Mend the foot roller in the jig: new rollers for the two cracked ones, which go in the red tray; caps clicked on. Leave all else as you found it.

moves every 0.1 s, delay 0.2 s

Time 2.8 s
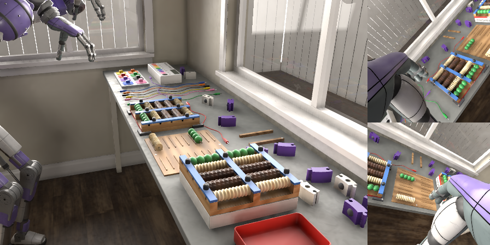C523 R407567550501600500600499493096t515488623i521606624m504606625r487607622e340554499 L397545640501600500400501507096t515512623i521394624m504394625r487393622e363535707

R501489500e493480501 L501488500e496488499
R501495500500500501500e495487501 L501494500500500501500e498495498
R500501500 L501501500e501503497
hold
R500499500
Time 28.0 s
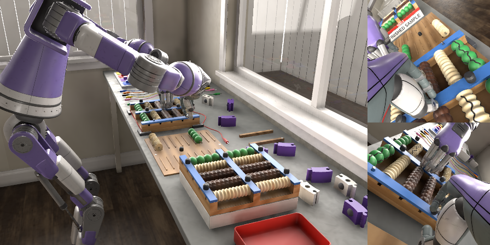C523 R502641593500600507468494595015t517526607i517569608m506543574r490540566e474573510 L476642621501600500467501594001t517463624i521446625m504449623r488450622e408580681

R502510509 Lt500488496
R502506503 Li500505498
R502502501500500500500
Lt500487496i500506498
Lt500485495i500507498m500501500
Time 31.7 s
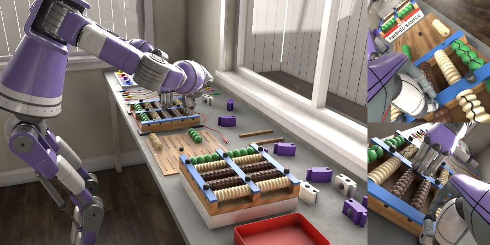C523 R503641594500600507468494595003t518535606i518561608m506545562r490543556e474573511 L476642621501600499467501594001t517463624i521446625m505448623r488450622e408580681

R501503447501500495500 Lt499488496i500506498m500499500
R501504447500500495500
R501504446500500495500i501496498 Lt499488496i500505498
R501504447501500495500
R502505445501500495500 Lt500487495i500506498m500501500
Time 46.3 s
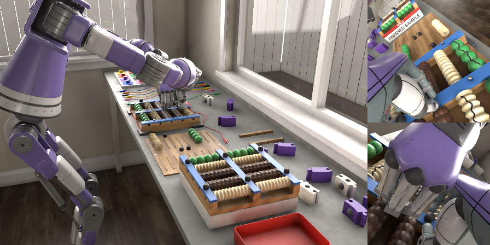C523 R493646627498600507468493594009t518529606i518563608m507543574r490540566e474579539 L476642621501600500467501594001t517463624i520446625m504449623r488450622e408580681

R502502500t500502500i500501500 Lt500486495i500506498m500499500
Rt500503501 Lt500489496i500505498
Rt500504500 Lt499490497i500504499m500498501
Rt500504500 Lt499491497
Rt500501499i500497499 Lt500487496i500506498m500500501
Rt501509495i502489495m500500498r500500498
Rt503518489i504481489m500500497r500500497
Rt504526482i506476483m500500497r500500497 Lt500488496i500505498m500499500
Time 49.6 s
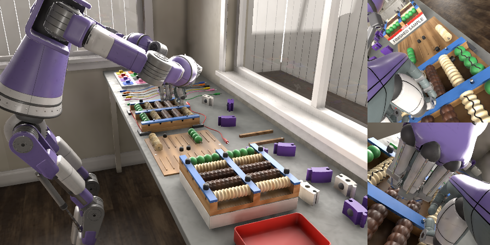C523 R493641628498600507468493594012t517528606i518568608m506543573r490540565e475577538 L474632628501600500467501594000t515459623i521446625m503446625r488447621e402574687

Ri500499500
Rt500501500
Ri500499500
R500499500i500499500 L498500505
R500498500i500499500 L494500516
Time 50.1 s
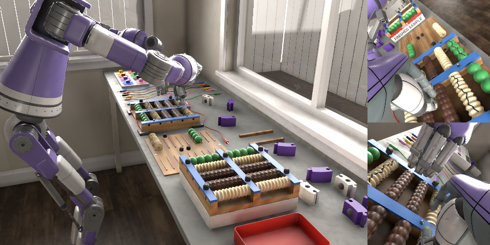C523 R493640627498600507468493594018t517524606i517571608m506543574r490540566e475577537 L470631639501600499467501594004t515463625i521444625m504444626r488444622e397573690

R496498497t500501500i500499500 L490506524
R486499492i500499500 L488518528500501501500
R474501486 L490526524
R462501483 L495526513
R453502482 L499522503
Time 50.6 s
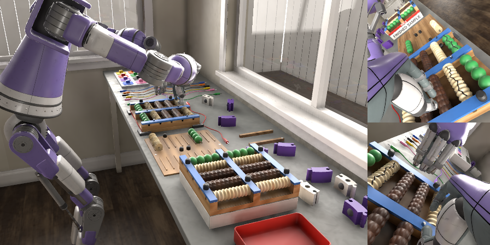C523 R490639625498600506468493594016t517525606i517569608m506543574r490540566e476577532 L466635649500600499467501595004t515463625i521444625m504444626r488444622e392572692

R448502484e496502473 L500516499501500500500
R448502490 L500511500
R449502500 L499513501m500499501
R456502515 L499514501
R469501534 Lt500498499m500498502
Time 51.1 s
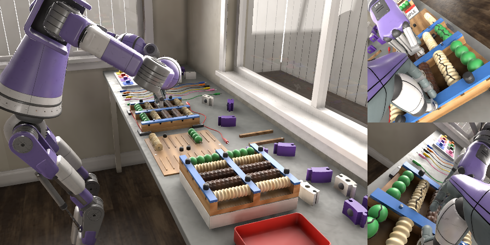C523 R465640618499600507468493594016t517525606i517569608m506543574r490540566e473579521 L465642650501600500467501595003t515463625i521446625m504446624r488444622e392575690

R480500547 Li500497501m500497502
R485500552 Lt500497499
R488502545 L498514502i500496502m500496503
R491506535e494503534 Lt500496499
R496509521
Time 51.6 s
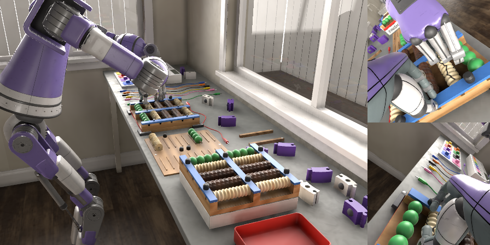C523 R451640637498600506468493594016t517525606i517569608m506543574r490540566e470585541 L466642650501600500467501595003t515464625i521446625m504446624r488444622e392575690

R499510511 Li500495502m500495504
R500509505 Lt500495499i501494502
R501506502 Lm500494504
Lt499494499i501493502
Lm500493505
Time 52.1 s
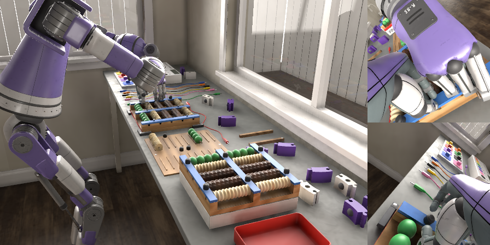C523 R448645644498600506468493594016t517525606i517569608m506543574r490540566e468586547 L466642650501600499467501595003t515464625i521447625m504446624r488444622e392575690

Li500492501
Lt499494498
Lm499493504
R502499501 Li500493502m499492505
Lt498494498
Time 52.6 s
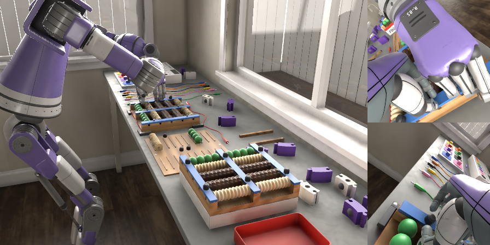C523 R448645644498600506468493594016t517525606i517569608m506543574r490540566e468586547 L466642650502600500467501594003t516463625i521444625m505445624r488444622e392575690

Lt498493498m499492505
hold
Li501494503m499492506
Rt500501500i500497500 Lm499491506
R502503501t500504500i500495500
R502505502i500495500
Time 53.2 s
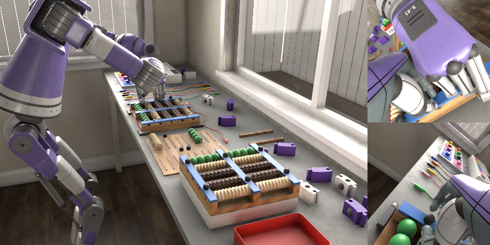C523 R448644645498600507468493594016t517525606i517569608m506543574r490540566e468586547 L466642650502600499467501595003t515463625i521445625m504445624r488444622e392575690

R501505502t501504500i501495500 Lt498492498
R501504501i501495500 Li501492502m499490506
Rt500502500i501495500
Rt500502500i501495500 Lt498492497m498489506
Rt500503500i500500499
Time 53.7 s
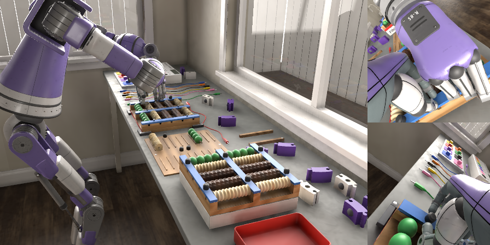C523 R448646645498600507468493594007t518530606i518562608m506543574r490540566e467586547 L466642650502600499467501594003t515463625i521445626m504445625r488444622e392575690

Rt500504500 Li501492502
Rt500504500 Lm499488506
R502501501t500501500
Rt501507496i502490496m500500499r500500499 Lt499491497i502491502
Rt502517490i504481489m500500497r500500497
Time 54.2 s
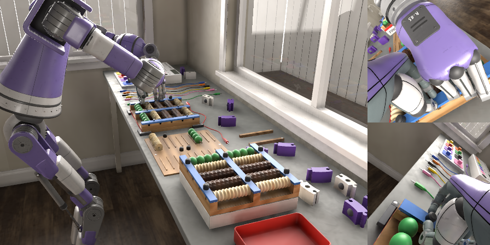C523 R448646645498600506468493594003t518534606i518562608m506543574r490540566e467586547 L465642650502600499467501595003t515463625i521445626m504445625r488444622e392575690

Rt503524483i505475482 Lm499488507
Rt503524484i505477483m500500497r500500497 Lm499488507
Rt503524484i506477483m500500497r500500497 Lm499487507
Rt503524483i506476482m500500497 Li500492502m498487507
Rm500500497r500500497
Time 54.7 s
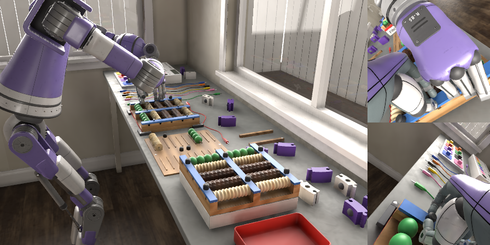C523 R448646645498600507468493594001t519536606i518560607m506543570r490541562e467586548 L465642650502600499467501595003t515463624i522444625m504445625r488444622e391575690

Rm500500497 Lt499491497
Ri506475482m500500497r500501497
R502499500
R502497500m500501498r500501498
R502495501 Lm499486508
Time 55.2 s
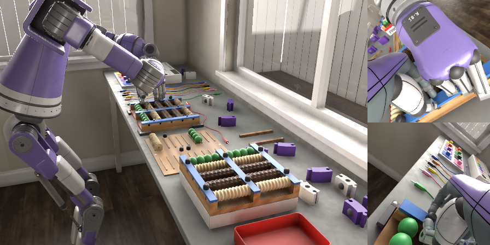C523 R448646645498600507468493594001t519536606i518560608m506543565r490541558e467587547 L465642650502600499467501595003t515463624i521444625m504445625r488444622e391575690

R502493501i506475481m500501498r500501499
R502492501
R502492500 Lm499485507
R501497500t500518490i506475479m500501500 Lt500491497
R501497501t502516491i504483490m500501500r499501499
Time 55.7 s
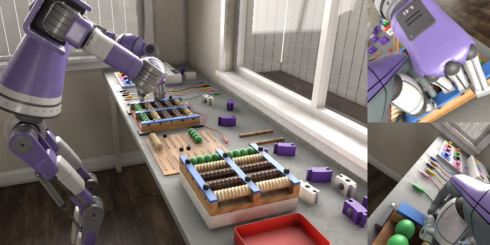C523 R448643645498600507468493594000t520543601i520552604m506544563r490543556e468585547 L465641650502600500467501595003t514462624i521444626m504445625r488444622e391575690

Rt502519488i504481487 Lt501492497
Rt498498504i499500503m500498512r500497510
Rt499499503 Lm498485507
Rt500507497i502491496m500499507r501498507 Lt501493498
Rt503518488i505481485m500501498r500501499 L502501501500500500500i500494501
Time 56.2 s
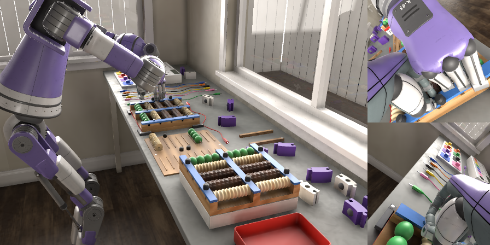C523 R448642645498600507468493594000t518542605i519553608m506543572r490540563e468585547 L465641650502600500467501595002t514461624i521443626m504444625r488444622e391575691

Rt504524482i506476479m500500497r500500497
Rt504524481i506478480m500500497r500500497 Lt501501501
Rt504523481m500500497r500500497 Lt500506502i501500500m501506496
Rm500500497 Lt500507502m502512494
Rt504520483i506481483m500500497r500500497 Li500500501m501512494
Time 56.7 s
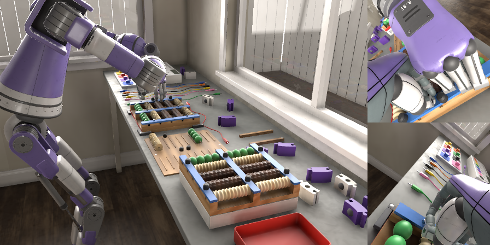C523 R449642645498600506468493594000t518543605i519552607m507543569r490540561e469585547 L466641651502600500468501595006t515458623i521441626m503432631r488444622e391575691

Rt503516487i505484487m500500497r500501497
Rt502512490i504488490m500500497 Lt500502501i500500501m500503499
Rt501507494i503493494m500500497r500501497 Lt500502501
Rt500502497i502497497m500500497 L499502500i500499500
Rt500497500i501502500m500500497r500501498 Lt500503501
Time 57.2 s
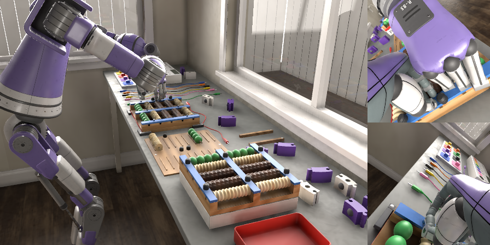C523 R449642645498600506468493594000t518542605i519551607m507543564r490541557e468585547 L466641651502600500467501595002t515461624i521444626m504444626r488444622e391575691

Ri501503501m500502499r500502499 Li500499500
R500500500t499496501i499504501m500501501r500501501 L499501500t500509501i500495500m500495500r500495500
R500499500t499491502i499509501m500500505r500499505 L500499500t500510501i500494500
Rt499486503i498514501m500499509r500498508 L501495501t500507500
R500498500t500486502i498514500m500500508r500500507 L502489501t500501499i500495500
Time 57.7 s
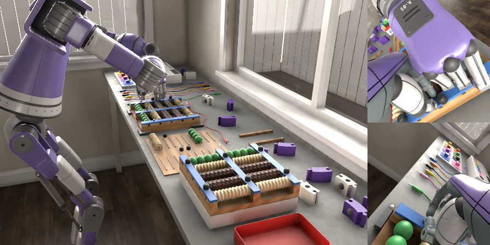C523 R449642645498600506468493594002t517535606i519559608m507544565r490542558e469585547 L466641651502600500467501595014t515469625i521440625m504440625r488440622e391575691

Rt500491501m500500506r500499506 L503483504t500498500i500499500
R500498500t500497499m499500504 L503476509t500498500i500501500
R500499500i499500500 L499474518i500502500
R500498500m500500502 L494477531
L489486540
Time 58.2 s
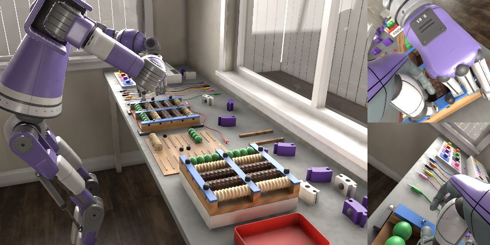C523 R449641645498600506468493594018t517524606i517571608m506543573r490541566e469585547 L467632655502600500467501595014t515468625i521438626m504439625r488439622e391571693

R499499500t500501500i500499500 L487493545
R504500502500503500500 L486497545
R511500505500509500500i500499500 L486498543
R517500507500514500500 L488499535e493491504
R521500509500516500500 L491500525
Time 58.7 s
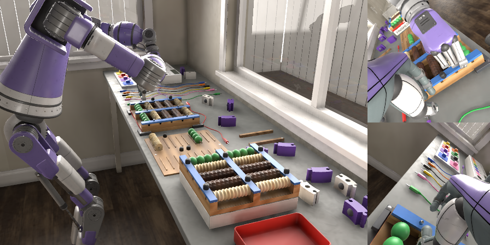C523 R451641646498600507473493596017t517525606i517569608m506544574r490540566e469585547 L460627676502600499468501595013t515468625i521439625m504439625r488439622e383565696

R522501509500517500500 L495500514
R520503509500517500500 L498500506
R516505507500514500500
R509507504
R504507501
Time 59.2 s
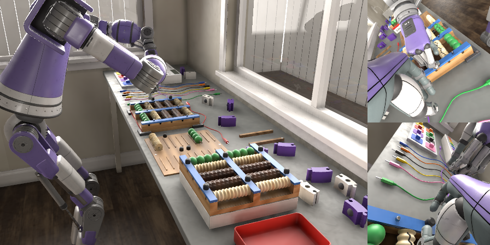C523 R461641650500600507500493600016t517525606i517569608m506544574r490540566e466587549 L458627683502600499467501595013t515468625i521439625m504439625r488439622e382563697

hold
hold
R499501500
hold
R500502500t500504500i500495500
R501505501
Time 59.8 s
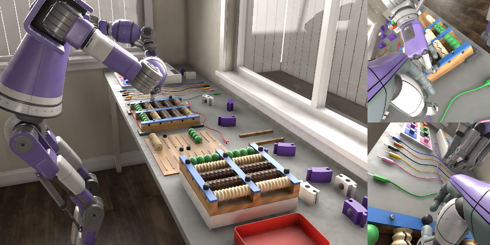C523 R462643651500600507502493600016t517525606i517569608m506544574r490540566e465588549 L458627683502600500467501595013t515468625i521439625m504439625r488439622e382563697

R500507501t500504500i501495500
R500506500i501495500
R500503500t500502500i501495500
Rt500502500i500495500
Rt500503500i500495500
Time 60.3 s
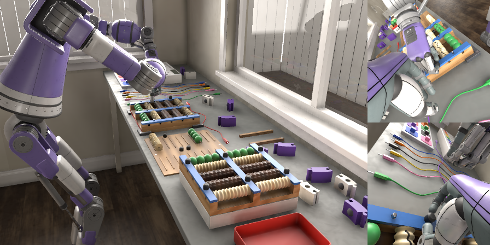C523 R462646651500600507502493600008t517529606i518562608m506544574r490540566e465589550 L458627683502600500467501595013t515468625i521439625m504439625r488439622e382563697

Rt500504500i500495500
Rt500501499i500498498
Rt501504497i501495496m500500497r500500498
R501496497t502508496i502492495r500500497
R502486492m500500497
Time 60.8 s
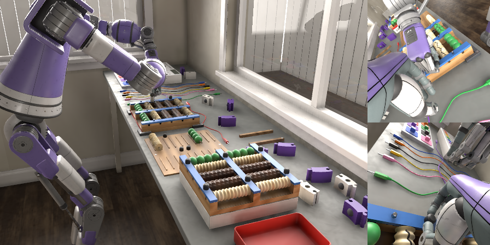C523 R462646651500600507502493600005t517531606i518558608m507544574r490540566e464589550 L458627683502600500467501595013t515468625i521439625m504439625r488439622e382563697

R507483480t501509496i502490495m500500497r500500497
R513489462m500500497r500500497e513493461
R517496448m500500497e512493448
R518499443m500500497r500500497e509491445
R518500443500499500500
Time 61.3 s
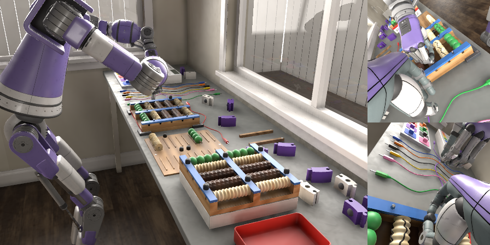C523 R466641640500600507502493600003t518533606i519558608m507544569r490541561e469586536 L458627683502600500467501595013t515468625i521439625m504439625r488439622e382563697

R518500444500496500500m500500497r500501497
R518501443499493501500
R518500442498490501500m500500497r500501498
R516500444498488500500
R516500444499488500500
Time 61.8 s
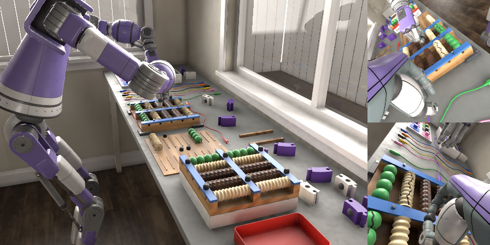C523 R476640608500600506493494600003t518533606i519558608m507544565r490542557e471578509 L458627683502600500467501595013t515468625i521439625m504439625r488439622e382563697

R516501443499488500500m500501499r500501499
R516502443498487500500
R514511450498488500500
R511527462499491500500e492502490
R507536476499495501500
